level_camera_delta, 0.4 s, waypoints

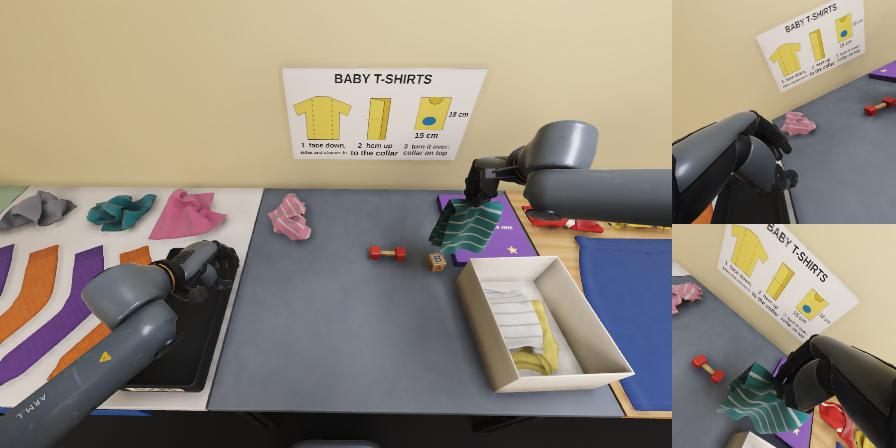R 300 433 450, 1 100 0, -3 0 100, 0, tips 14 41 122, 24 57 124, 6 59 125, -13 52 121. L -227 527 324, 27 95 16, 0 17 -99, 25, tips 17 -26 124, 25 -67 125, 6 -67 125, -14 -67 121. Base. Head 0 49. Camera 738, 0 75 66, 100 0 0

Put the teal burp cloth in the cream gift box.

R612512535501501500499t508528486i498482492m500489495r500500499 L500500500500500500499t500500500i500500500m500500500r500500500 B500500500 E500500
